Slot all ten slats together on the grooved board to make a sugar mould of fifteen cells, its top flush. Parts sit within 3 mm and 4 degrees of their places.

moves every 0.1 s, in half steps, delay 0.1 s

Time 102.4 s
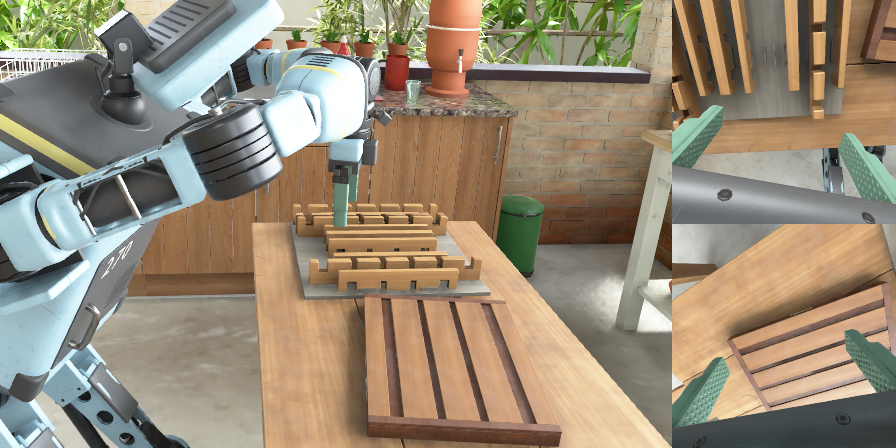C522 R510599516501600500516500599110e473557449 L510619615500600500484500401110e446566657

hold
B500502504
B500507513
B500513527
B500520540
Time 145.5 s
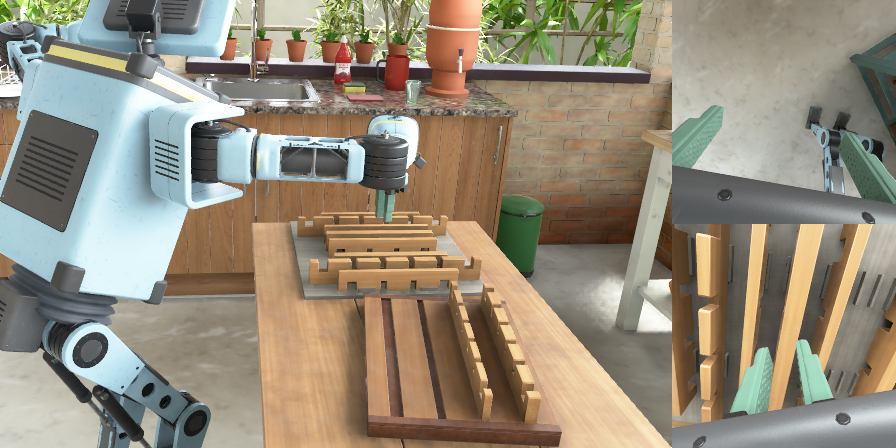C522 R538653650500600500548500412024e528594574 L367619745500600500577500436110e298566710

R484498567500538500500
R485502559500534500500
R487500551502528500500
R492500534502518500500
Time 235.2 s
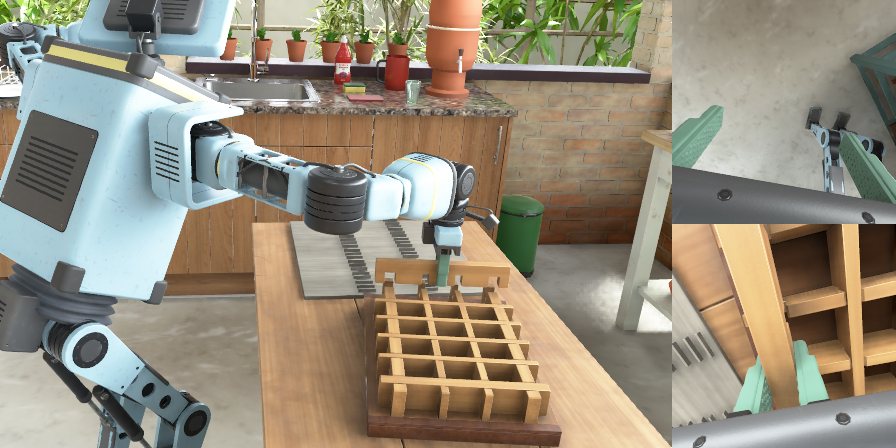C522 R561653564501600501498501400020e505593511 L367619745500600500577500436110e298566711

R498510500500500504500
R500510500
R500508502
R500508500
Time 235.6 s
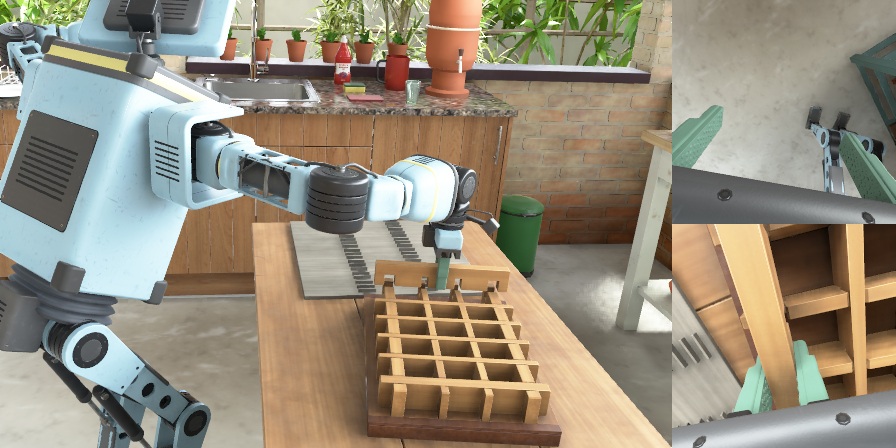C522 R561655564499600501498501400020e506593511 L367619745500600500577500436110e298566711

R500510500
R500516500
R498522500
R500524500
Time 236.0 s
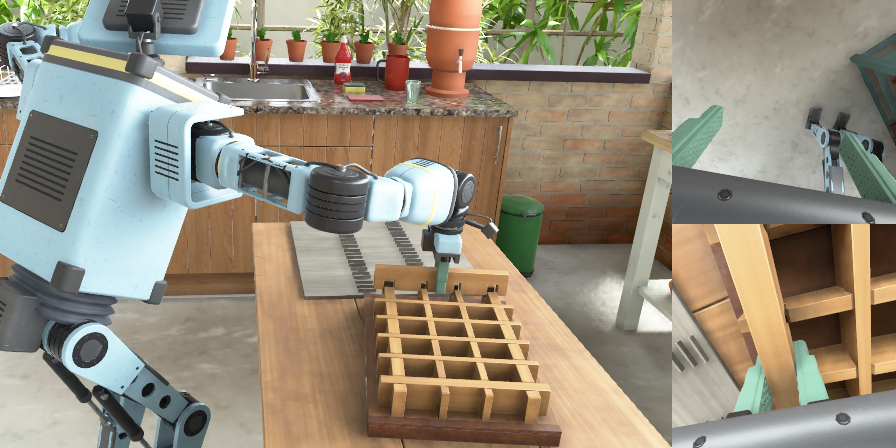C522 R561658564499600501498501400020e506593511 L366619745500600500577500436110e298566711

R500520500
R500516500
R500512500
hold
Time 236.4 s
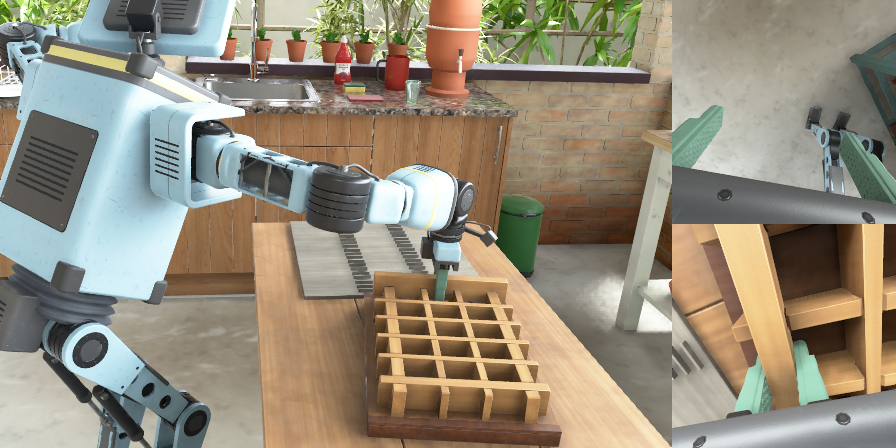C522 R561661564499600501498501400020e506593512 L367619745500600500577500436110e298566711

R500506500
hold
hold
R498502500
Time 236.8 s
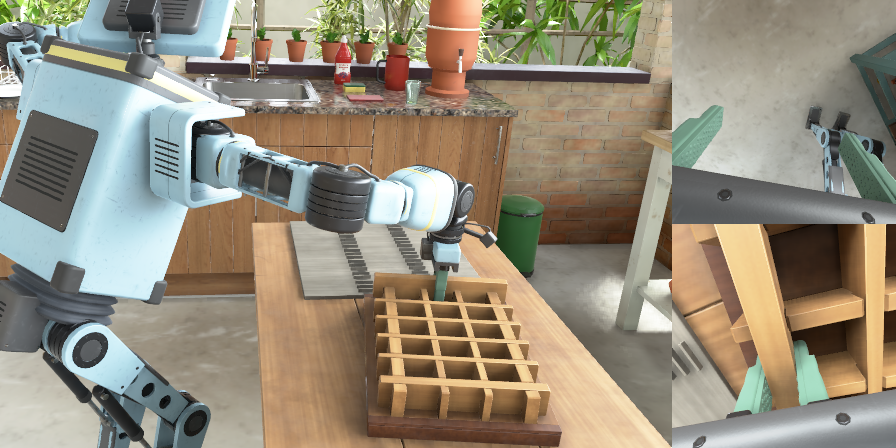C522 R561662564498600501498501400020e506593512 L367619745500600500577500436110e298566711

R494500500
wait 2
R496502500
R496502502
R500504502
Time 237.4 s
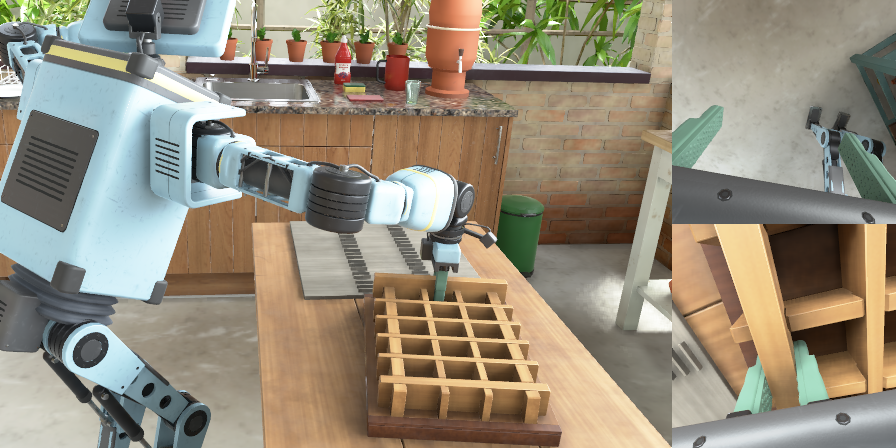C522 R561662564499600501498501400020e506593512 L367619745500600500577500436110e298566711

R504504500
hold
R500502500
hold
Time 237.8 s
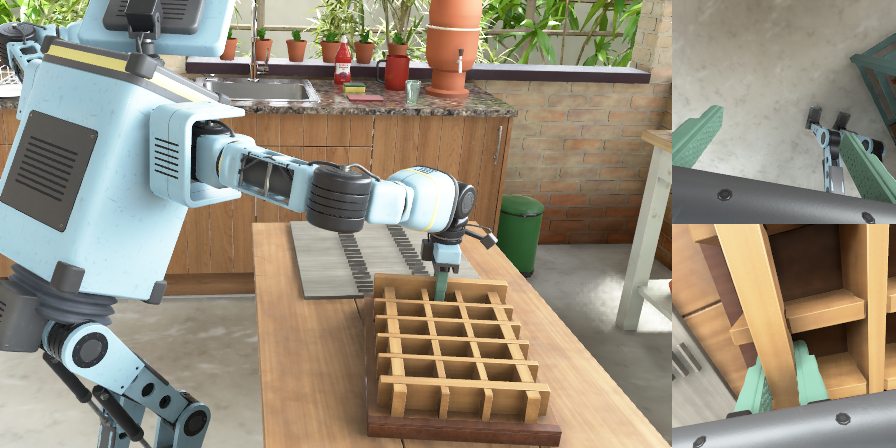C522 R561663564498600501498501400020e507593512 L366619745500600500577500436110e298566711

hold
hold
R500508500
R500516500
R500520500
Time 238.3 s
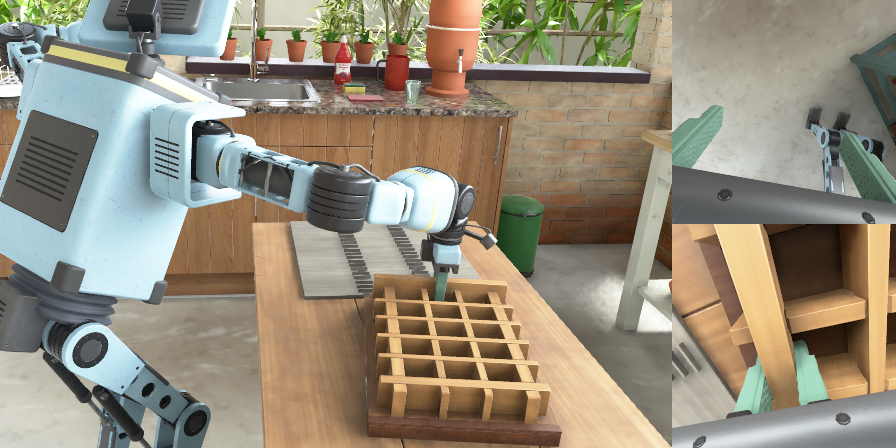C522 R561663564498600501498501400020e507593512 L366619745500600500577500436110e298566711

R500522500
R500520500
R500514500
hold
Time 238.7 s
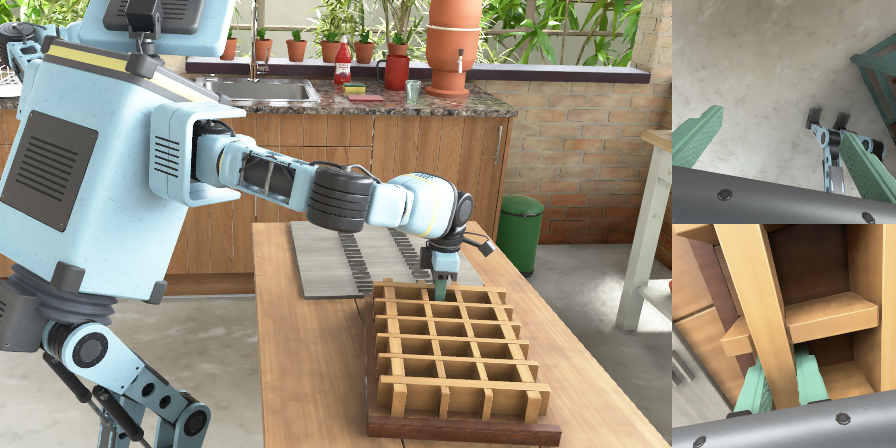C522 R561667564499600501498501400020e507593513 L366619745500600500577500436110e298566711

R500504500
hold
hold
hold
R500502500500500500512
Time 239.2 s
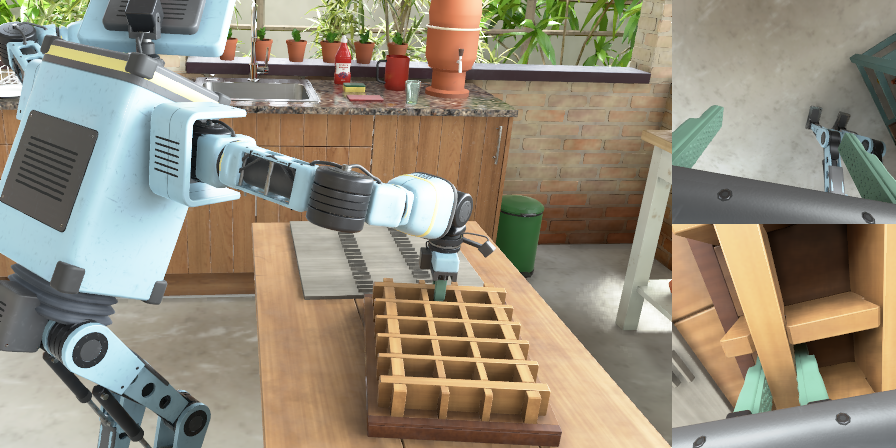C522 R561667564499600501498501400020e507593513 L366619745500600500577500436110e298566711

hold
hold
R500498500
hold
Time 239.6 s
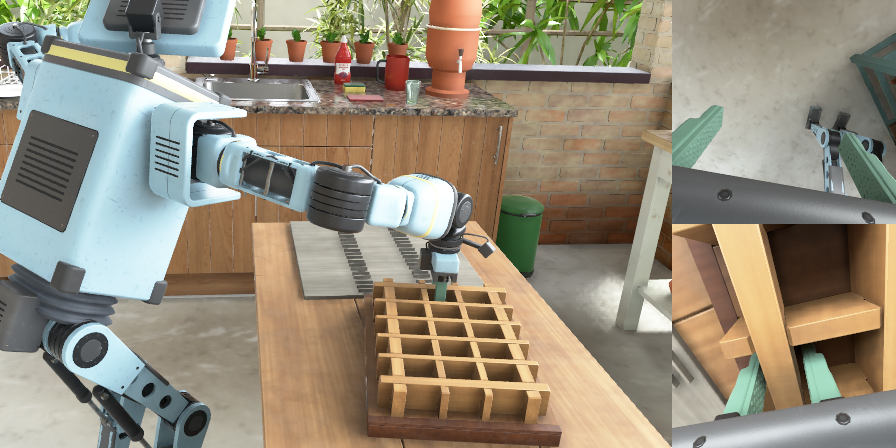C522 R561668564499600501498501400032e507593513 L367619745500600500577500436110e298566711

hold
hold
hold
R500476500
R500448500
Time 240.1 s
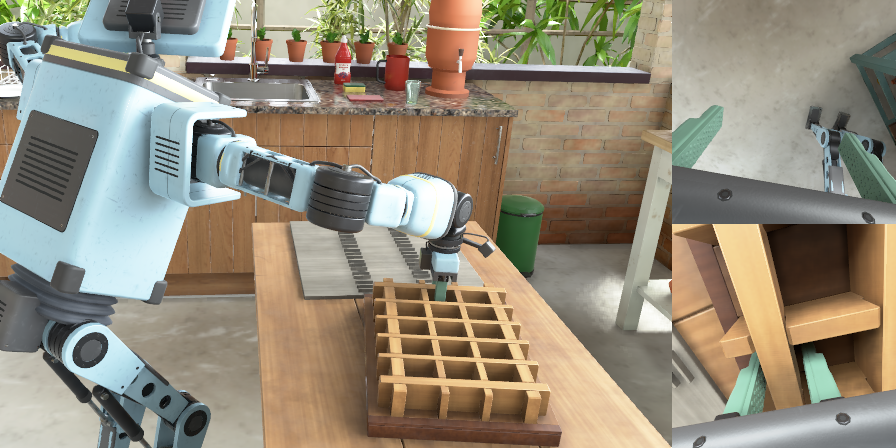C522 R561667564499600501498501400032e507593513 L367619745500600500577500436110e298566711

R498424502
R492412500500500500534e491500487
R470410500e483504481
R444416503e475502477
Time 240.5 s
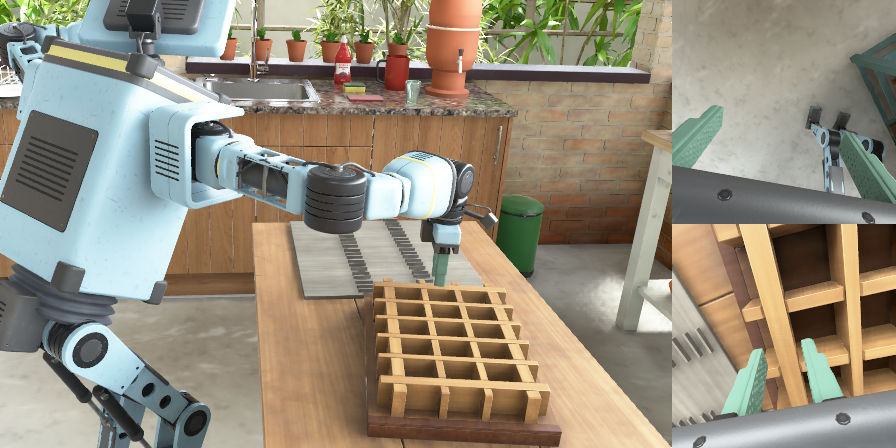C522 R560650564500600501498501400041e505592510 L367619745500600500577500436110e298567711

R426432502e470500472
R422446502e470506472
R432460502e475506479
R446470503
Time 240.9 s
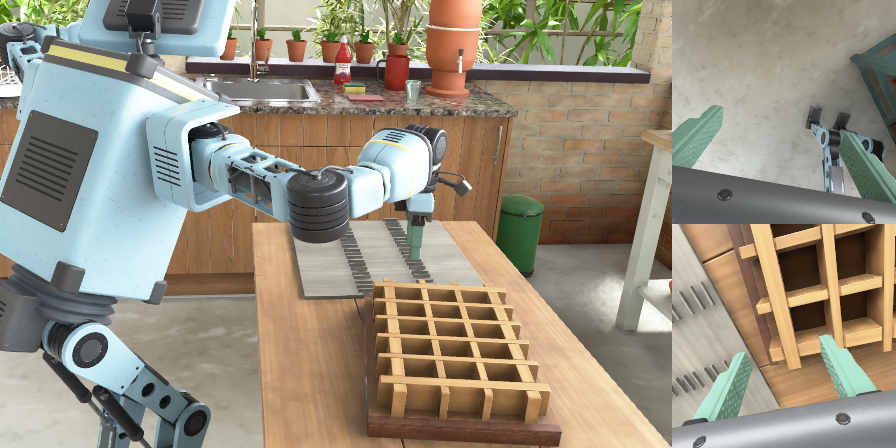C522 R544636565500600501498501400066e498593504 L366619745500600500577500436110e298566711

R470486502
hold
hold
R500500500
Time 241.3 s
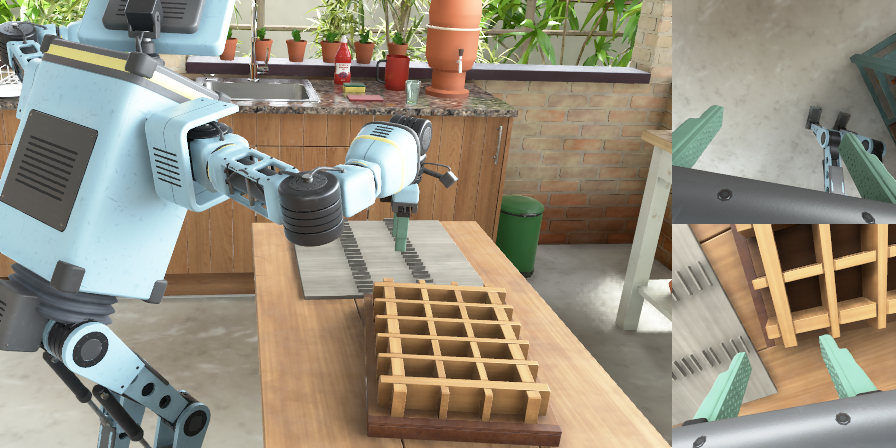C522 R539633565500600501498501400066e496594502 L366619745500600500577500436110e298566711

hold
hold
hold
hold
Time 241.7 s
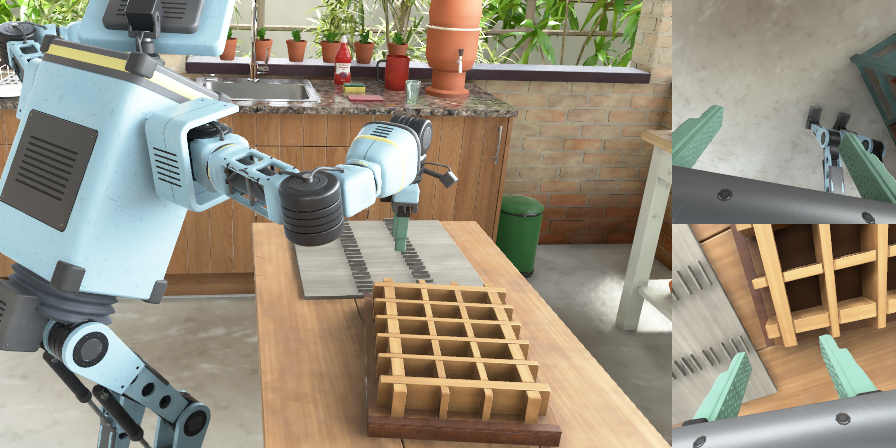C522 R539633565499600501498501400066e496594502 L366619745500600500577500436110e298566711

hold
hold
hold
hold
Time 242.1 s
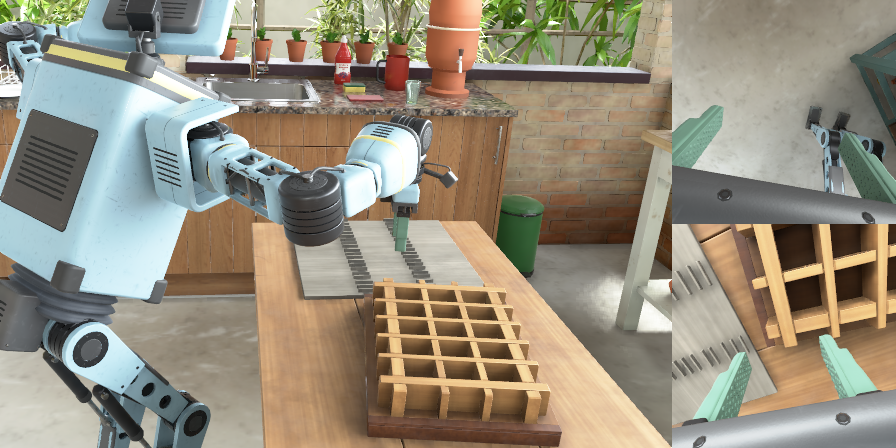C522 R539633565499600501498501400066e496594502 L367619745500600500577500436110e298566711

done
